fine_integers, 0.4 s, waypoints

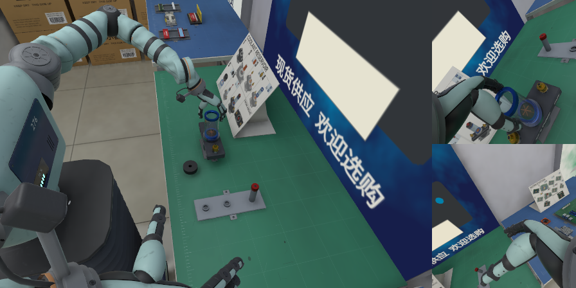R 362 -303 528, 44 75 -48, 71 -63 -33, 81, tips 13 -10 103, 18 89 104, 3 90 105. L 506 282 169, -2 1 -100, -96 28 2, 61, tips 12 -2 104, 20 -76 105, 6 -76 106. Base. Camera 352 -412 801, 17 65 -74, 98 -22 3
36246,-30340,52835,-21311,-7192,-10052,8060,1260,-1035,10330,1784,8897,10428,338,8962,10528,50636,28227,16860,18726,-25091,-223,6138,1215,-220,10450,1995,-7610,10531,586,-7625,10564,0,0,0

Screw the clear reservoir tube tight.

36276,-30326,52834,-21313,-7185,-10041,8060,1258,-1031,10331,1785,8896,10429,337,8961,10529,50801,28109,16947,26886,-16329,-67,5937,1269,-462,10449,1995,-7311,10531,586,-7363,10564,-8,6,0
